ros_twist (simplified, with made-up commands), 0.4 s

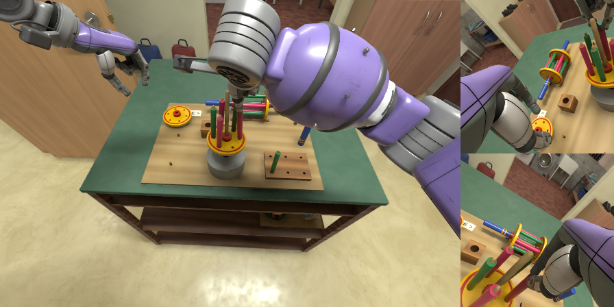R 515 -1 255, 8 0 -100, 98 -16 8, 0, tips 15 38 124, 16 54 126, 6 45 63, -10 43 55. L 539 240 281, 4 -3 -100, -74 67 -5, 17, tips 15 -24 125, 15 -70 125, 7 -44 74, -10 -40 66. Base. Head 3 53. Camera 159 4 547, 60 3 -80, 5 -100 0

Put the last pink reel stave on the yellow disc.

right_twist: {linear: {x: 0.001, y: -0.012, z: -0.012}, angular: {x: 0.08, y: 0.03, z: 0.00}}
right_gripper: {position: 0.000}
right_thumb: {thumb_x: 0.000, thumb_y: 0.000, thumb_z: 0.000}
right_index: {index_x: 0.000, index_y: 0.000, index_z: 0.000}
right_middle: {middle_x: 0.000, middle_y: 0.000, middle_z: 0.000}
right_ring: {ring_x: 0.000, ring_y: 0.000, ring_z: 0.000}
left_twist: {linear: {x: 0.000, y: 0.000, z: 0.000}, angular: {x: 0.00, y: 0.00, z: 0.00}}
left_gripper: {position: 0.017}
left_thumb: {thumb_x: 0.000, thumb_y: 0.000, thumb_z: 0.000}
left_index: {index_x: 0.000, index_y: 0.000, index_z: 0.000}
left_middle: {middle_x: 0.000, middle_y: 0.000, middle_z: 0.000}
left_ring: {ring_x: 0.000, ring_y: 0.000, ring_z: 0.000}
cmd_vel: {linear: {x: 0.000, y: 0.000}, angular: {z: 0.000}}
head: {pan: 0.00, tilt: 0.00}
